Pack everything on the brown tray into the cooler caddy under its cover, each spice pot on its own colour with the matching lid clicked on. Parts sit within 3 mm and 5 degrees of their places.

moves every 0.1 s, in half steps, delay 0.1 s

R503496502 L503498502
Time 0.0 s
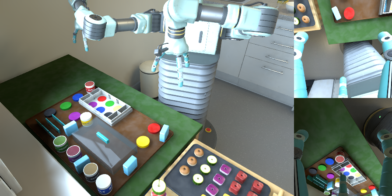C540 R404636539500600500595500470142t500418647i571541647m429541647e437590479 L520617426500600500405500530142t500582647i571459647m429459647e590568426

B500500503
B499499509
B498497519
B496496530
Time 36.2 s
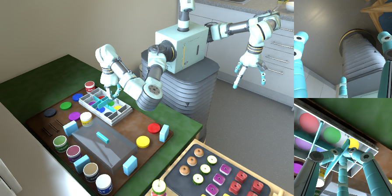C540 R448675461500600500576500435000t500491646i505504646m494504645e495641418 L612653464500600500424500435142t500582647i571459647m429459647e649604522

R499506502500496503500i484481485m515482486
R500518503
R500530503500498503500
R500538503
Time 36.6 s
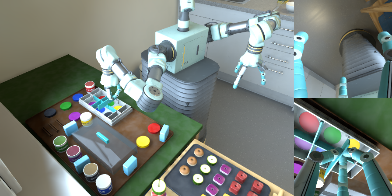C540 R448676461499600500577501436000t500491646i505504646m494504645e496642418 L612653464500600500424500435142t500582647i571459647m429459647e649604522

R500540503
R500538503
R500534503
R500522503
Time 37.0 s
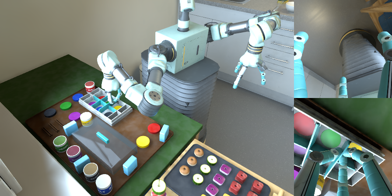C540 R448683461498600500577501436000t500491646i505504646m494504645e496649418 L612653464500600500424500435142t500582647i571459647m429459647e649604522

hold
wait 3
Rt500513493i491491493m508492494
Rt500501500i499500500m501500500
Rt500498500i501501500m499501500
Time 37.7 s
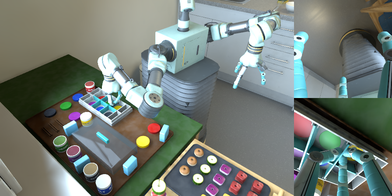C540 R448685461498600500577501436000t500490646i505504646m494504646e497651418 L612653464500600500424500435142t500582647i571459647m429459647e649604522

Rt500497500i502501500m498501500
Rt500497499i503501499m497501499
Rt500496500i506502500m496501500
Ri507502500m495502501
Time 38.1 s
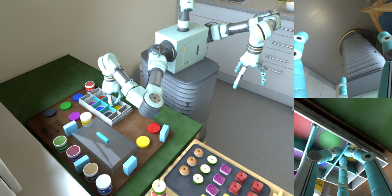C540 R448685461498600500577501436006t500487646i508506646m491506645e497651418 L612653463500600500424500435142t500582647i571459647m429459647e649604522

R500498503t500498500i505502501
hold
R500498503i504502501
Ri505502501
Ri506502502
Rm498501500
Ri506502503
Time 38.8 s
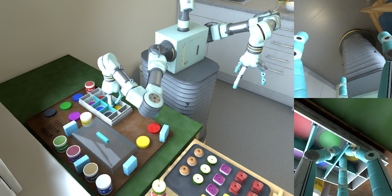C540 R448685461498600500577501436013t500484646i511507646m488507646e496651418 L612653464500600500424500435142t500582647i571459647m429459647e649604522

Ri507502503m498501501
R500474503m498501501
R500430503
R505400484499492502500
R513398452500482500500i498499499m501500500
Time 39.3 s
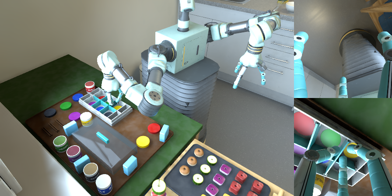C540 R448680461498600500577501436018t500484646i517509648m486508647e496648418 L612653463500600500424500435142t500582647i571459647m429459647e649604522

R523424418500468500500i496499499
R532454389500458500500
R535476372500450500500t500497500i500501499m498501500e609482503
R538490364498444499500m497501500e608482508
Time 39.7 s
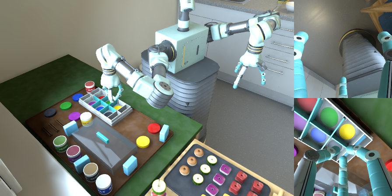C540 R451669449498600500586502449016t500484646i514508647m487508647e506637418 L612653464500600500424500435142t500582647i571459647m429459647e649604522

R539494362498440499500t500495500i505503499m495503500
R539496362498436499500i504502500m496502500
R539496362498432499500t500494500i506503500m494503500
R538498361498428499500i504502500m496502500
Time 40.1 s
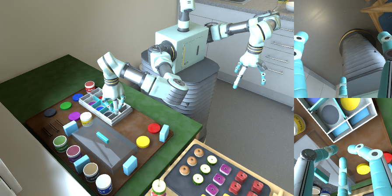C540 R457668427499600500598501479025t500479646i518510646m482510647e520634419 L612653464500600500424500435142t500582647i571459647m429459647e649604522

R538498361498428499500t500495500i505503500m495503500
R538498361498428499500
R539496362498428499500t500498500
R539496362498428499500e503490502
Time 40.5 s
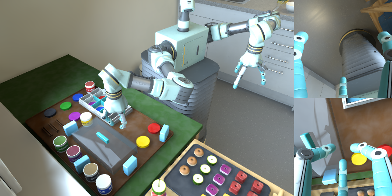C540 R462669406500600500599500517037t500474646i523513647m477513647e526634420 L612653463500600500424500435142t500582647i571459647m429459647e649604522

R539496362498430499500e490488500
R539496362497432500500
R538498364497436500500
R536500367499440502500
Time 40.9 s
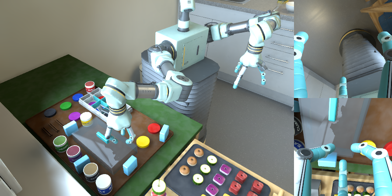C540 R469668384500600500585500552038t500473646i523514647m477514647e525631420 L612653464500600500424500435142t500582647i571459647m429459647e649604522

R530510385500446500500
R524522413500452500500
R515526446498464499500
R507518473
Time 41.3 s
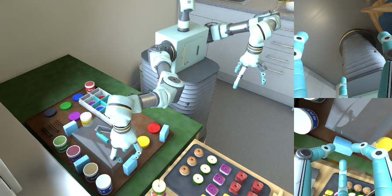C540 R474671366500600501567500574038t500473646i523514647m477514647e516631419 L612653463500600500424500435142t500582647i571459647m429459647e649604522

hold
R501500498498496499500
R500498503
hold
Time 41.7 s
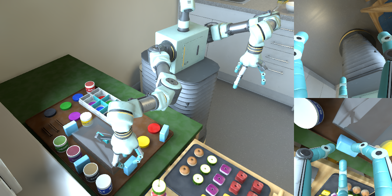C540 R474673364500600500562500579038t500473646i523514647m477514647e514633418 L612653464500600500424500435142t500582647i571459647m429459647e649604522

hold
R499500504t500502500i497498499m503498499
R500506507499498502500t500505498i493496497m508495497
R500518507t500502500i497498499m503498499
